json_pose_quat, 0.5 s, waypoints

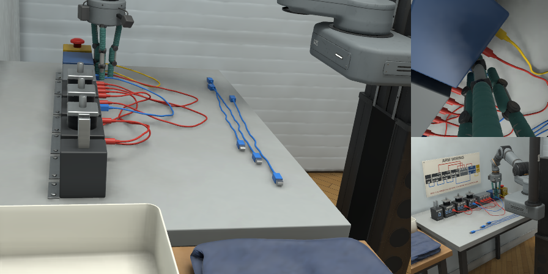R 650 -261 57, 1 -1 -100, -23 -97 1, 25. Base. Camera 751 1243 495, -24 -90 -37, -97 22 10
{"arm": {"position": [0.650, -0.261, 0.057], "rotation": [0.003, 0.993, -0.116, 0.004], "gripper": 0.025}, "base": [0.000, 0.000, 0.000]}

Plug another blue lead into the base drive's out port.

{"arm": {"position": [0.601, -0.265, 0.097], "rotation": [0.000, 0.983, -0.181, 0.004]}}
